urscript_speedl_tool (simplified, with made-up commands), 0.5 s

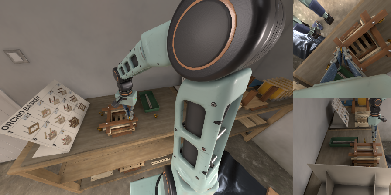R -101 469 384, 0 100 0, -97 0 24, 5. Base. Camera 630, 0 64 77, 100 0 0

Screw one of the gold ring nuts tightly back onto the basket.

speedl(in_tool([0.001, 0.000, 0.000, 0.00, 0.00, 0.01]), a=5)
rq_move(201)
set_base([0.000, 0.000, 0.000])
